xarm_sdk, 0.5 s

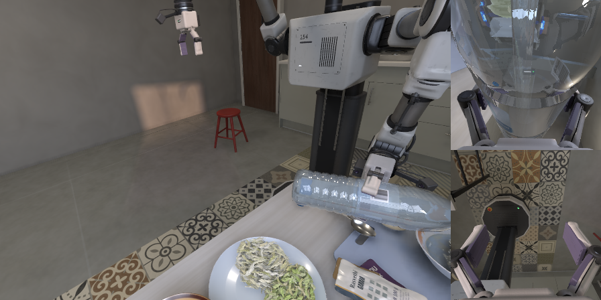R 564 -247 428, 0 0 -100, 0 -100 0, 96. L 572 401 130, 96 18 -20, 19 8 98, 80. Camera 991 507 469, -51 -72 -46, -78 62 -9
right.set_servo_cartesian([563.9, -246.9, 427.8, 179.9, 0.1, 0.0])
right.set_gripper_position(850)
left.set_servo_cartesian([571.6, 400.7, 130.2, 101.7, 2.7, 101.2])
left.set_gripper_position(705)

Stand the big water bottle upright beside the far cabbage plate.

right.set_servo_cartesian([563.5, -247.3, 428.0, 180.0, 0.0, 0.0])
left.set_servo_cartesian([571.4, 400.1, 115.5, 103.6, -4.2, 101.2])
left.set_gripper_position(618)
